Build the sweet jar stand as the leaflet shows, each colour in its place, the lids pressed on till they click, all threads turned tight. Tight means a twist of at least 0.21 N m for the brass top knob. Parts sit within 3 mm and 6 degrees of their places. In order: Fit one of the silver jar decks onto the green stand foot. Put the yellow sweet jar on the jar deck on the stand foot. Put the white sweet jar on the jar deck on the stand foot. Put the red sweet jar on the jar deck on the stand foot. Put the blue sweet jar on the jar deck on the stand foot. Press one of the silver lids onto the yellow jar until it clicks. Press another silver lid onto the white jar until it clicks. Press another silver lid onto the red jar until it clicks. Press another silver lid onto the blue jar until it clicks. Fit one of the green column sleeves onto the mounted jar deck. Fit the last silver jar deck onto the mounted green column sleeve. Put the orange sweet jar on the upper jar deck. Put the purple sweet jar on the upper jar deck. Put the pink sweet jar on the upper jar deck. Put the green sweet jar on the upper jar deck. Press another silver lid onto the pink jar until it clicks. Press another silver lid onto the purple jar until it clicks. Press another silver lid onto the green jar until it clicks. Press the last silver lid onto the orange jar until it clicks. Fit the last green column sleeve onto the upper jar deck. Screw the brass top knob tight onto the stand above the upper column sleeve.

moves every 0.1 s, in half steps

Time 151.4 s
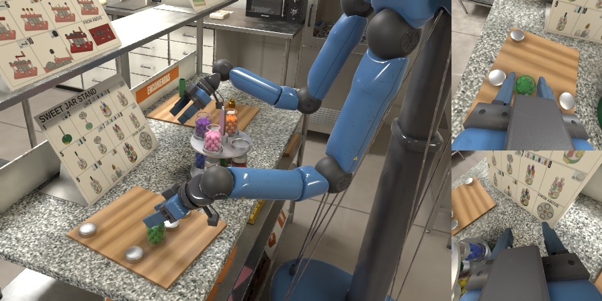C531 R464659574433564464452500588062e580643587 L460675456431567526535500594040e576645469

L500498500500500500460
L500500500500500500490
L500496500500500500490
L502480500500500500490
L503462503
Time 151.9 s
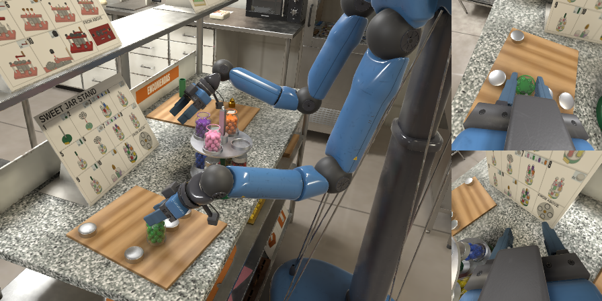C531 R464659574433564464452500588062e580643587 L460673456431567526535500594038e576645469

L513450511500506500500
L526442523500512502500
L542442540500518502500
L558446555500522500500
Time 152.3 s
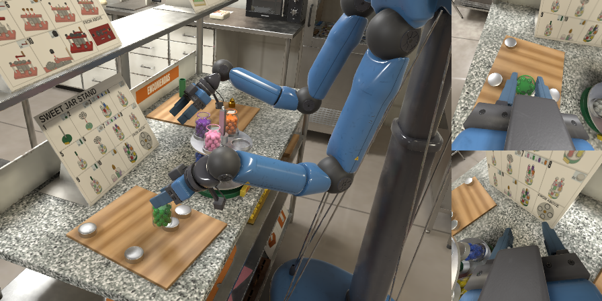C531 R464659574433564464452500588062e580643587 L466661461433567532543500590038e578645470

L566446563500526500500
L569450566500528500500
L570448564500530500500
L569448560502528500500
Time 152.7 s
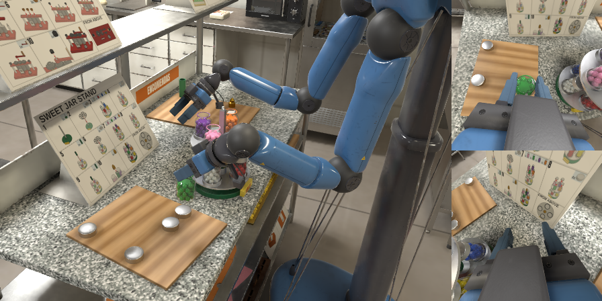C531 R464659574433564464452500588062e580643587 L481650475440567544560501580038e584647472

L571446558502526500500
L572444555500526500500
L572444555500528500500
L571450560502528500500
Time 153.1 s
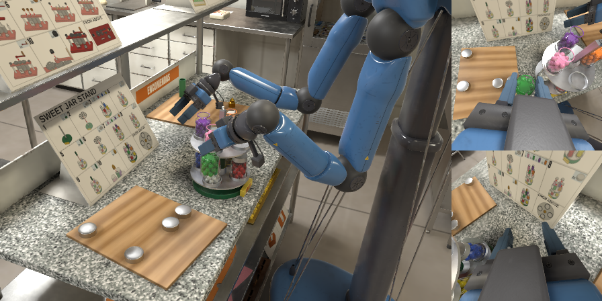C531 R464659574433564464452500588062e580643587 L497638487450567554574501567038e587647474

L567464567502526500500
L558476573500526498500
L550488585500528498500
L544496593502530500500
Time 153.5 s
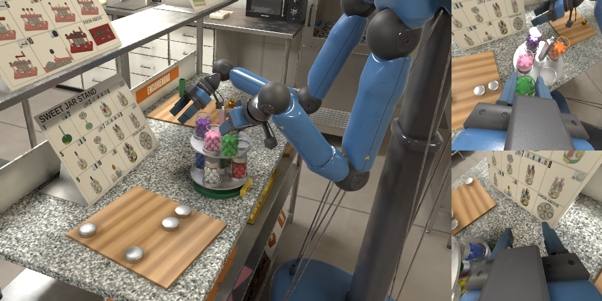C531 R464659574433564464452500588062e580643587 L510632504462568563586501551038e589647475

L537494590502528500500
L531488581502526500500
L523488566502522500500
L518496551500516500500
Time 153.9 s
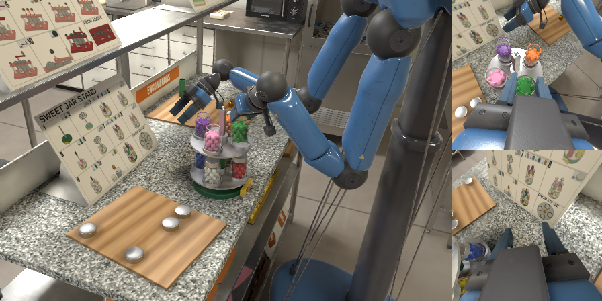C531 R464659574433564464452500588062e580643587 L516630521475567569594500534038e588647477

L511508532500510500500
L506514517502506500500
L501510506
hold
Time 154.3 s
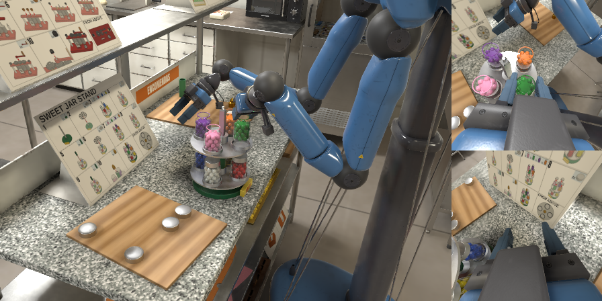C531 R464659574433564464452500588062e580643587 L518632526479567571596500529038e589647477

hold
hold
L502502500
L502504498500500502500
L500506498
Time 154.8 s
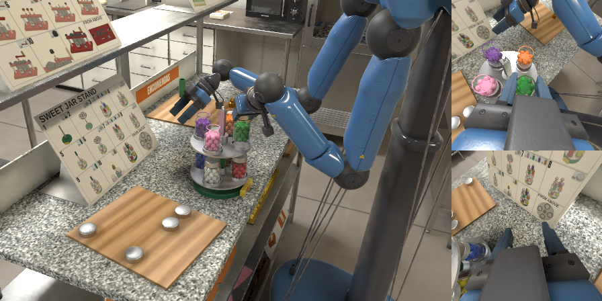C531 R464659574433564464452500588062e580643587 L518633526479567571596500529038e590647477

L500508498
L500508498
L500508498
L500510500
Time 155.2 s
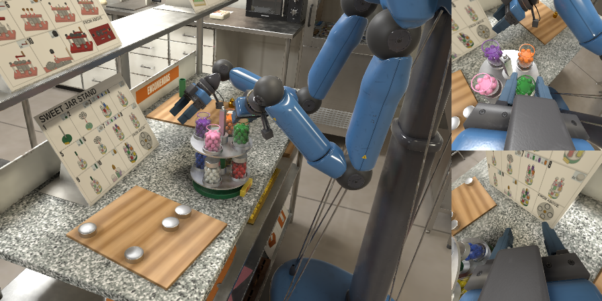C531 R464659574433564464452500588062e580643587 L518635525478567571596501529038e592647477

L500510500
L502508500
L502508500
L500506500
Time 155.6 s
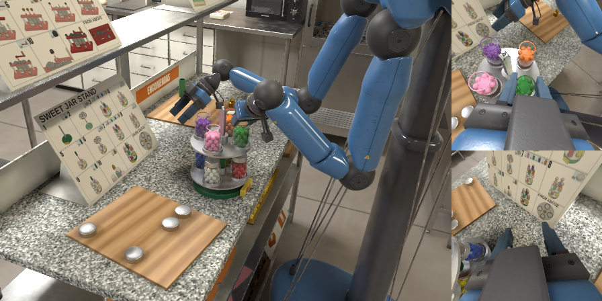C531 R464659574433564464452500588062e580643587 L518637525478567571596501529038e594647477

hold
hold
L500500500500500500516
hold
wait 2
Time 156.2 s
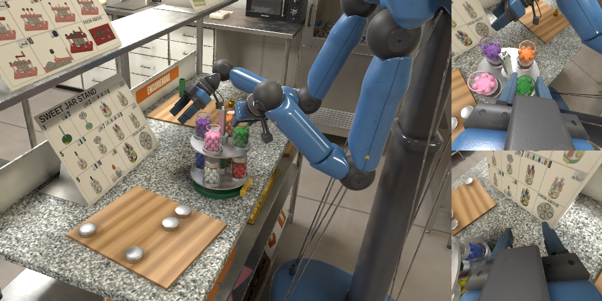C531 R464659574433564464452500588062e580643587 L518638525478567571596500529038e594647477

hold
hold
L500490500
L502474498
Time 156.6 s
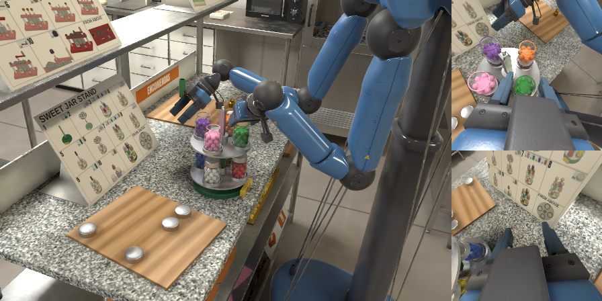C531 R464659574433564464452500588062e580643587 L518637525478567571596500529054e593647477

L498466490500498500506
L493468477500494500500
L482478459502490500500
L469494444502484500500
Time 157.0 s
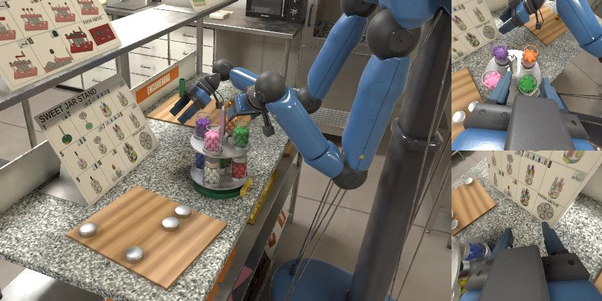C531 R464659574433564464452500588062e580643587 L516631520475566571594500533060e588647477

L458512432502480502500
L448524426502476502500
L443534423498476500500
L440540426496476499500
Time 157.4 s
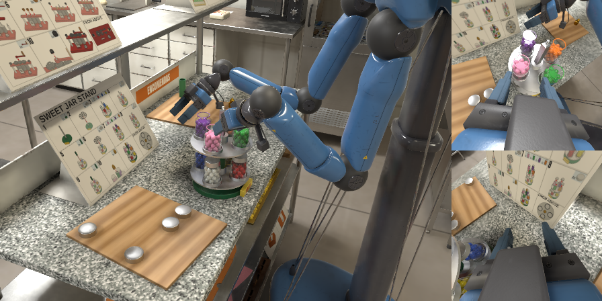C531 R464659574433564464452500588062e580643587 L505635504464566566588500548060e588647475

L438542428495476497500
L436544428495478497500
L436546428493478497500
L437548430493478497500
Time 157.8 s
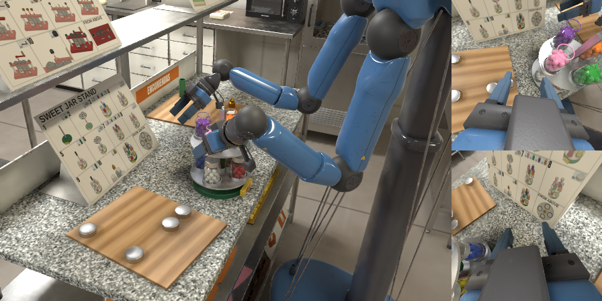C531 R464659574433564464452500588062e580643587 L491645488455569557578500562060e583646473

L437550430495476497500
L437548430495476497500
L439548432495476497500
L439550432495476497500
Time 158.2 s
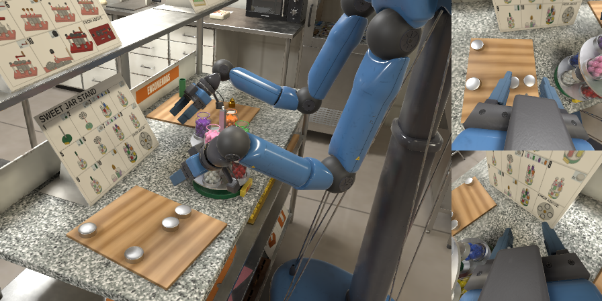C531 R464659574433564464452500588062e580643587 L477656472448571547566500575060e577645470

L439550432495478497500
L439550432495478497500
L439550432497478497500
L439548430497476497500
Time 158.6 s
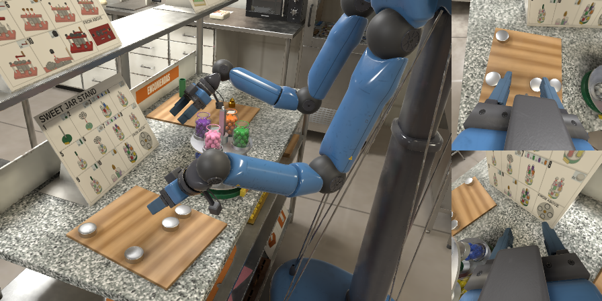C531 R464659574433564464452500588062e580643587 L464667457443574536553499585060e569643466

L442546433495478497500
L445546439495480497500
L453544447497482497500
L466542461497486497500
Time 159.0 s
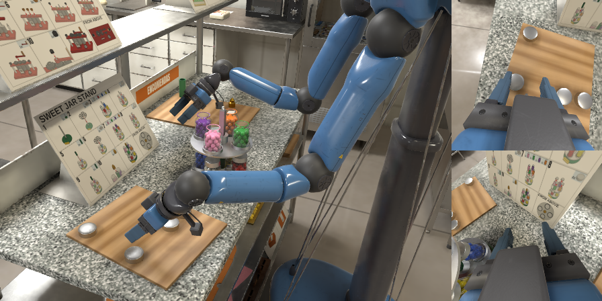C531 R464659574433564464452500588062e580643587 L452677444440576526540500592060e560639461

L478536474498490498500
L489528488
L495518495
hold
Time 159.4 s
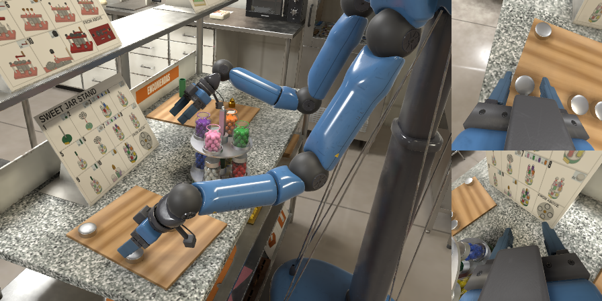C531 R464659574433564464452500588062e580643587 L449684440440577523536500593060e557637459

hold
hold
L500510502500498500500
L500520502
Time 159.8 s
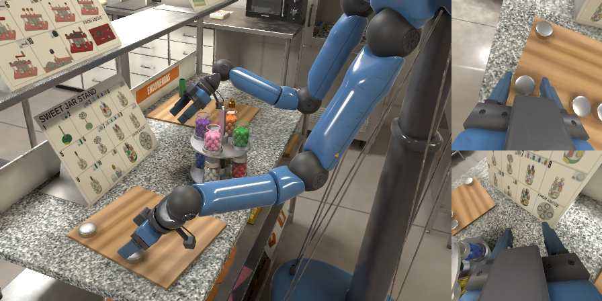C531 R464659574433564464452500588062e580643587 L449684440440577523535500594060e557637459

L502526502
L500524500
L500520500
L500514500
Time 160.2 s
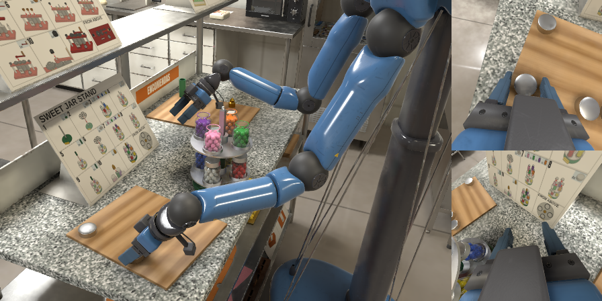C531 R464659574433564464452500588062e580643587 L449690440440577522535500594060e557637459

hold
hold
L500498500500500500460
L500500500500500500460
L500500500500500500460
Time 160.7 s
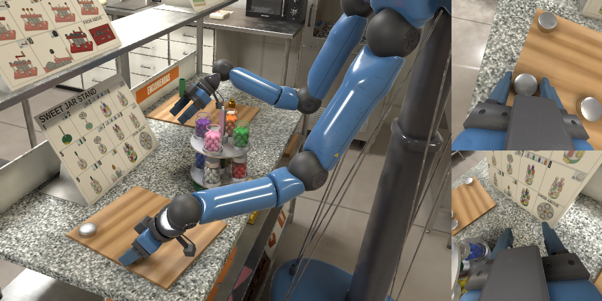C531 R464659574433564464452500588062e580643587 L449691440440577522535500594060e557637459

hold
hold
L502498500500500500460
L502496500500500500490
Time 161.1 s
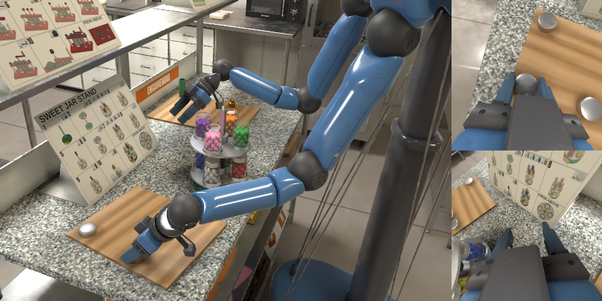C531 R464659574433564464452500588062e580643587 L449691440440577523535500594047e557637459

L502480502500500500490
L503462505500500500490
L510446518500502500500
L520434534500504500500
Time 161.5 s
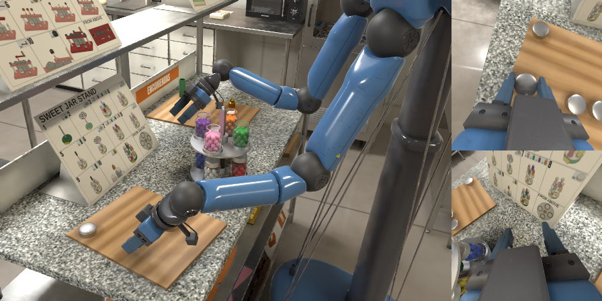C531 R464659574433564464452500588062e580643587 L450681443440577523536500593047e559638461

L530432553500506500500
L540434567500508500500
L543436572502508500500
L544436574502508500500
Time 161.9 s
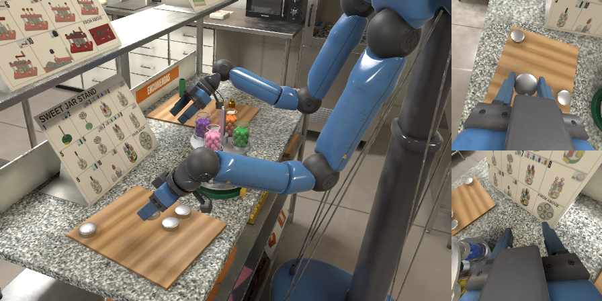C531 R464659574433564464452500588062e580643587 L459667457441577526540501592047e566642466

L544438574502508500500
L544436574500508500500
L544436574500510500500
L544438574502510498500
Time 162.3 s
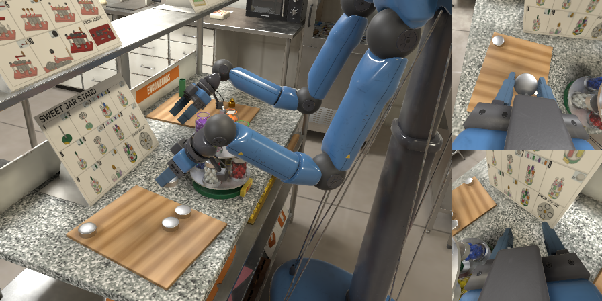C531 R464659574433564464452500588062e580643587 L469652473443577529546501589047e572644471

L544440574502508498500
L546440576500508500500
L546438576500510500500
L544438576502510500500
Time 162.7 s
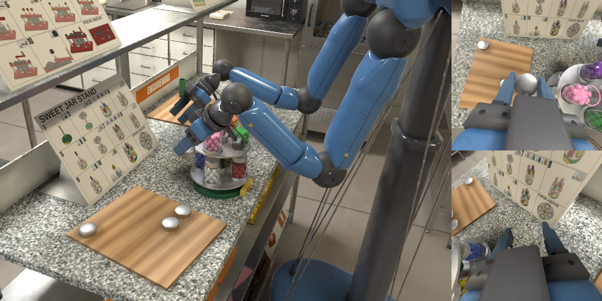C531 R464659574433564464452500588062e580643587 L479639490445577532551501586047e574645475

L545442578502508500500
L547450580502508500500
L547460580500510500500
L544472576500508500500
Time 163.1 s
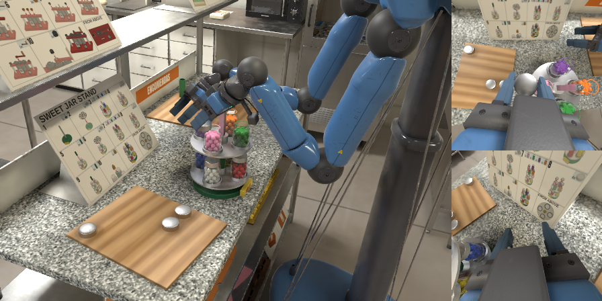C531 R464659574433564464452500588062e580643587 L489629507446577535556501583047e573644479

L537488565502506500500
L530502551502506500500
L519512530
L509516514
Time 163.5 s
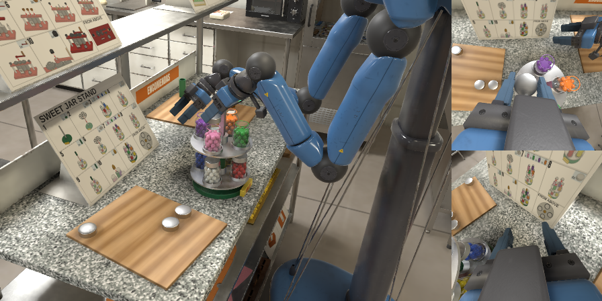C531 R464659574433564464452500588062e580643587 L495630516447576537558500582047e576645481

L503512505
hold
hold
hold
L502508500
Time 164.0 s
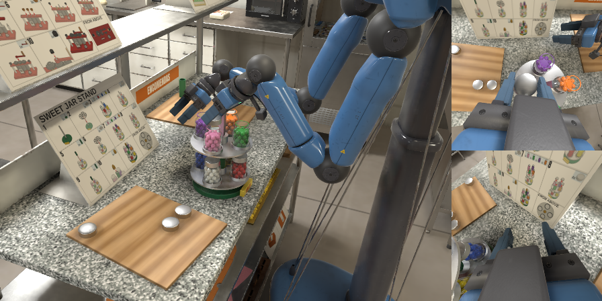C531 R464659574433564464452500588062e580643587 L495631517448576537558500581047e578645481

L504518499500502498500
L503522497
L502522498
L500522500
